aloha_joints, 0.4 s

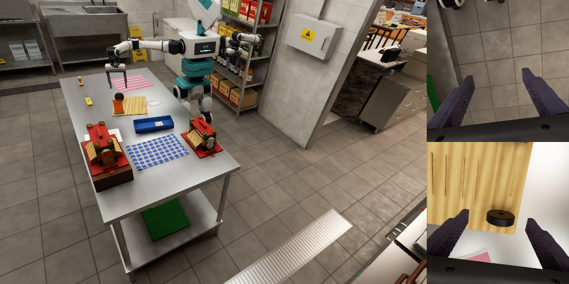R joints 90 121 -84 81 -91 96 -24, 118 -726 147, 1 0 -100, -29 -96 0, 96. L joints 108 36 -81 112 111 -103 80, 370 125 266, 0 0 -100, -1 100 0, 80. Torso joints 396. Base. Camera 1818 -1068 1005, -62 47 -63, 54 84 10
[1.876, 0.630, -1.406, 1.949, 1.939, -1.789, 1.390, 0.63, 1.572, 2.120, -1.458, 1.412, -1.588, 1.679, -0.419, 0.75, 0.396, 0.000, 0.000, 0.000]

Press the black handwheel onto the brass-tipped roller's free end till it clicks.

[1.874, 0.628, -1.408, 1.942, 1.937, -1.790, 1.384, 0.63, 1.571, 2.115, -1.459, 1.410, -1.590, 1.680, -0.416, 0.75, 0.396, -0.037, 0.000, 0.000]
